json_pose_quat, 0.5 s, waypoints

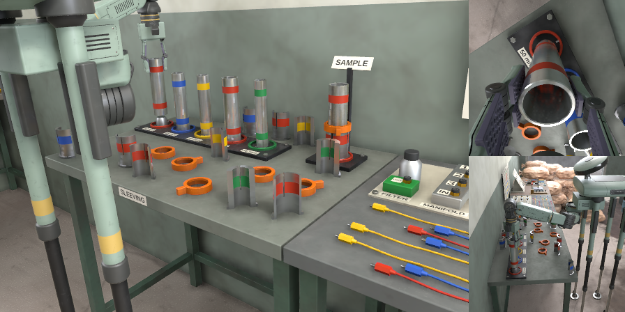R 682 368 216, 0 0 -100, 86 -50 0, 49. Base. Camera -286 -824 412, 71 62 -34, 64 -76 -5
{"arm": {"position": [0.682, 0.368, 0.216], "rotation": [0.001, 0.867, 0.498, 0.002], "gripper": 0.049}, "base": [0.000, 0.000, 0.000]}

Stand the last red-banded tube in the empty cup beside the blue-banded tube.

{"arm": {"position": [0.681, 0.369, 0.194], "rotation": [0.001, 0.867, 0.498, 0.003], "gripper": 0.034}}
